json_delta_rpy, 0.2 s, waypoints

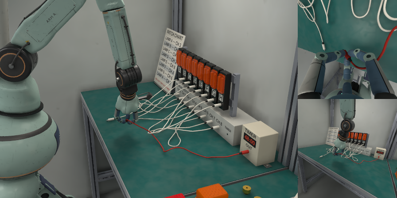R 348 14 73, 6 41 -91, -46 -80 -39, 9, tips 0 -14 144, 10 4 145, -11 5 145. Base. Camera 23 -1136 681, 32 86 -40, 94 -35 -2

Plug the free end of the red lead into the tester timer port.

{"arm": {"position": {"x": 18.7, "y": -92.5, "z": 0.0}, "rotation": {"roll": 7.5, "pitch": -1.4, "yaw": -31.5}, "grip": 0.00, "thumb": {"thumb_x": 0.0, "thumb_y": 9.2, "thumb_z": -4.7}, "index": {"index_x": -19.1, "index_y": -7.1, "index_z": -12.1}, "middle": {"middle_x": 19.1, "middle_y": -8.1, "middle_z": -12.1}}, "base": {"forward": 0.0, "left": -0.1, "turn_left": 0.0}}
